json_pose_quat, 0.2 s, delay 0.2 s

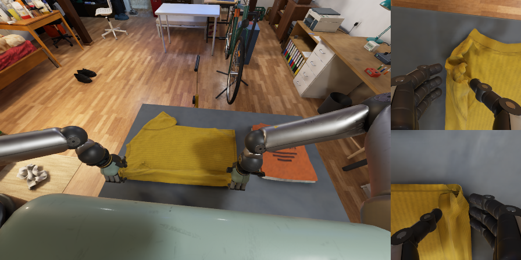R 320 -165 67, 0 0 -100, -100 0 0, 44, tips 0 -32 145, 23 30 147, 0 30 146, -23 30 147. L 303 388 71, 3 0 -100, 100 -1 3, 44, tips 0 32 145, 23 -30 146, 0 -30 147, -23 -30 147. Base. Head 5 55. Camera 126 8 736, 57 5 -82, 9 -100 0
{"right": {"position": [0.320, -0.165, 0.067], "rotation": [0.003, -0.708, 0.706, 0.000], "gripper": 0.044, "thumb": [0.000, -0.032, 0.145], "index": [0.023, 0.030, 0.147], "middle": [0.000, 0.030, 0.146], "ring": [-0.023, 0.030, 0.147]}, "left": {"position": [0.303, 0.388, 0.071], "rotation": [0.011, 0.711, 0.703, 0.010], "gripper": 0.044, "thumb": [0.000, 0.032, 0.145], "index": [0.023, -0.030, 0.146], "middle": [0.000, -0.030, 0.147], "ring": [-0.023, -0.030, 0.147]}, "base": [0.000, 0.000, 0.000], "head": [0.088, 0.958]}

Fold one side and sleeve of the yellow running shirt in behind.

{"right": {"position": [0.352, -0.182, 0.108], "rotation": [-0.001, -0.708, 0.706, 0.003], "middle": [0.000, 0.030, 0.147], "ring": [-0.023, 0.030, 0.146]}, "left": {"position": [0.330, 0.401, 0.112], "rotation": [-0.001, 0.711, 0.703, 0.002], "gripper": 0.045, "middle": [0.000, -0.031, 0.146]}}
